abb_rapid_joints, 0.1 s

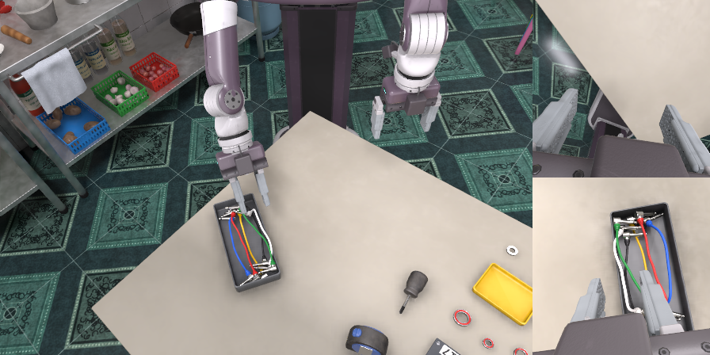R joints -7 55 48 33 49 16 -65, 665 -74 106, 52 26 -81, 45 -89 0, 41. L joints 4 35 29 79 0 37 11, 499 220 184, -1 -1 -100, 26 -96 0, 94. Torso joints 813. Camera 1136 94 832, -59 -17 -79, -15 98 -9
T_ROB_R: MoveAbsJ [-6.5,54.8,47.9,33.1,48.9,15.5,-64.6], vmax, fine, tool0;
T_ROB_R: g_MoveTo 41.0;
T_ROB_L: MoveAbsJ [4.2,34.9,29.4,78.8,0.5,37.2,10.7], vmax, fine, tool0;
T_ROB_L: g_MoveTo 94.0;
Set_torso [813.1];

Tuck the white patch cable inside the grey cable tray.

T_ROB_R: MoveAbsJ [-6.8,58.2,45.7,31.5,48.5,15.4,-64.1], vmax, fine, tool0;
T_ROB_R: g_MoveTo 29.0;
T_ROB_L: MoveAbsJ [4.2,35.0,29.4,78.7,0.5,37.2,10.7], vmax, fine, tool0;
